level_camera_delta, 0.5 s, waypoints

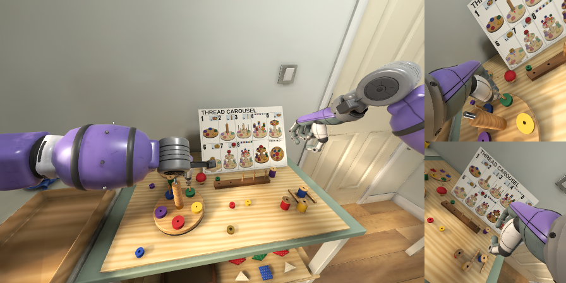R 279 227 377, 0 100 0, -31 0 95, 12, tips 17 28 106, 18 66 108, 6 43 74, -10 40 66. L -83 359 372, 0 100 8, 15 8 -99, 0, tips 15 -39 125, 16 -56 126, 6 -44 70, -10 -40 63. Base. Head -8 29. Camera 459, 0 48 88, 100 0 0

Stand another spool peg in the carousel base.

R500500500500500500501t500500500i499500500m500500500r500500500 L499503500t501495499i501505498m500500501r500500500 B500500500
